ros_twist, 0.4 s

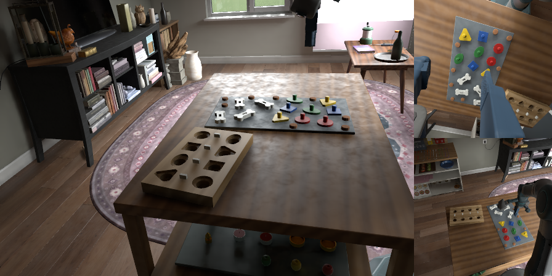R 507 -182 269, 0 0 -100, 0 100 0, 90. Base. Camera 498 946 529, 29 -83 -47, -96 -28 -8

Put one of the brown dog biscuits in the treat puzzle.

twist: {linear: {x: -0.002, y: 0.000, z: 0.001}, angular: {x: 0.00, y: 0.00, z: 0.00}}
gripper: {position: 0.090}
cmd_vel: {linear: {x: 0.041, y: 0.067}, angular: {z: 0.003}}
